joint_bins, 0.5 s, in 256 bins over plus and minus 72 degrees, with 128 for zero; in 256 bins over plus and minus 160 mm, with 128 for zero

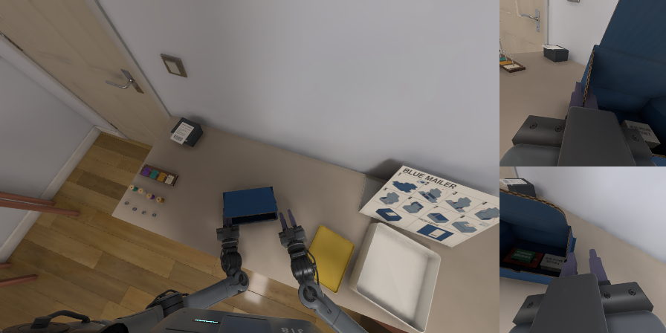R joints -26 31 -47 104 37 -1 -7, 323 -140 1037, 90 23 -38, 37 -86 36, 26. L joints -9 -2 -62 46 84 15 47, 322 121 983, 97 23 -6, 24 -97 4, 6. Torso joints 733. Base. Head 5 69. Camera 216 5 1840, 36 3 -93, 9 -100 0

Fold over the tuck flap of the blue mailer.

131 141 131 152 124 85 101 71 128 128 128 128 128 128 128 0 128 128 128 128 128 128
